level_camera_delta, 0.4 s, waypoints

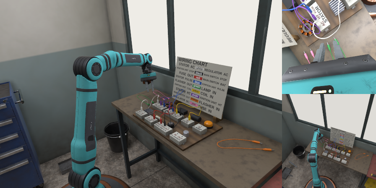R 17 545 1347, 8 90 -43, -98 0 -19, 26. Base. Camera 658, -4 39 92, 100 10 0

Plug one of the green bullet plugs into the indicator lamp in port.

R508550521483483495500
